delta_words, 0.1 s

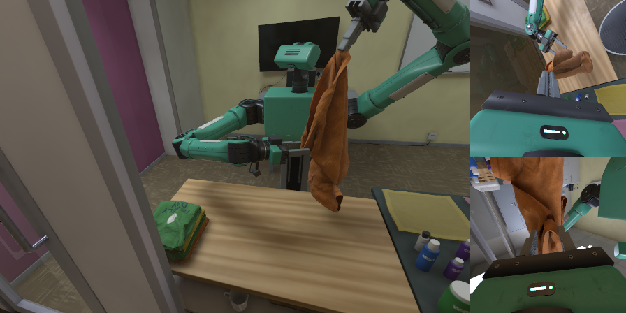R 195 336 649, 97 10 21, -21 0 98, 44. L 295 47 668, -53 83 -17, 70 54 46, 2. Base. Camera 1458, -3 48 88, 100 7 0

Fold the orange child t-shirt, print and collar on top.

R right 7 down 1 away 2 tipaway 0 close 3 L right 0 tipaway 0 close 2 B500500500
